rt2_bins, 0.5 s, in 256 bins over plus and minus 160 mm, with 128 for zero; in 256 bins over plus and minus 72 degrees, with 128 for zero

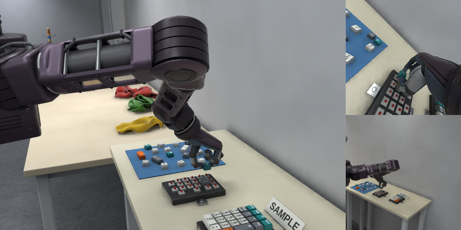R 471 -200 39, -1 0 -100, 97 -25 -1, 7, tips 14 26 90, 15 51 92, 6 38 52, -8 34 48, -18 34 43. Base. Camera -20 -859 428, 50 82 -29, 85 -53 -4

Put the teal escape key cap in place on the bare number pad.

0 128 128 122 128 128 129 255 128 128 128 128 128 128 128 128 128 128 128 128 128 128 128 128 128 128
